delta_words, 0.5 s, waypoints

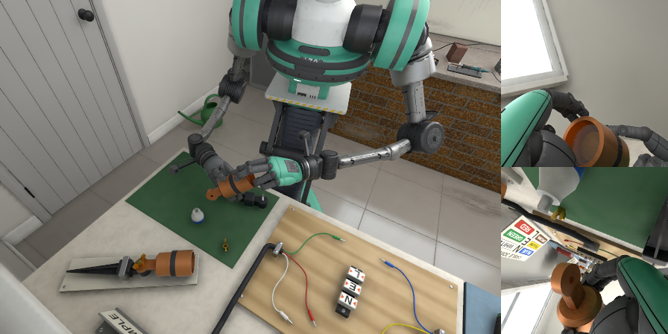R -39 529 433, 40 -58 -71, 49 79 -36, 44, tips 20 18 124, 24 75 125, 7 77 125, -10 43 56, -22 42 51. L 4 503 437, -85 52 -8, 46 80 39, 77, tips 15 -1 125, 24 -92 126, 6 -93 125, -10 -40 66, -22 -39 59. Base. Camera 1481, 2 72 69, 100 -3 0

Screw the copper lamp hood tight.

R right 1 up 1 near 1 tipaway 0 close 15t501542485i498478494m499478493r500499500l501500500 L left 1 tipright 1 close 16t500492500i500508500m500510500r500500499l500500499 B500500500
